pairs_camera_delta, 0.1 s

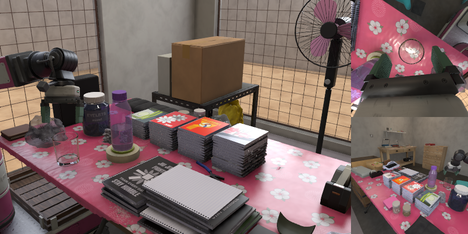R -353 7 1023, -1 100 1, -100 -1 4, 94. Camera 512, 0 -94 -35

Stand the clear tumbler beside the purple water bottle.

position x=+0 y=-21 z=-8 rotation rx=-0.1 ry=+0.0 rz=+0.1
